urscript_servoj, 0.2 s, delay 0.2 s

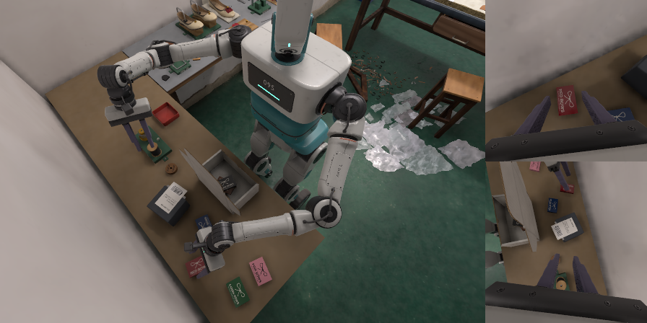R joints 84 40 -57 84 -96 101 -27, 560 -208 273, 19 23 -96, 93 -36 9, 34. L joints 64 30 -65 69 -124 62 17, 687 182 61, 48 -17 -86, -33 -94 0, 79. Torso joints 373. Base. Camera 587 391 990, -28 -37 -88, -73 68 -5
servoj([1.4587, 0.6936, -0.9906, 1.4748, -1.6708, 1.7695, -0.4776]) # right
rq_move(187) # right
servoj([1.1121, 0.5163, -1.1312, 1.2051, -2.1587, 1.0860, 0.2941]) # left
rq_move(98) # left
set_torso([0.373])
set_base([0.000, 0.000, 0.0000])

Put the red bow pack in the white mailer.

servoj([1.0716, 0.4633, -1.1470, 1.0896, -2.1736, 0.9938, 0.2507]) # left
set_base([0.000, 0.000, -0.0002])
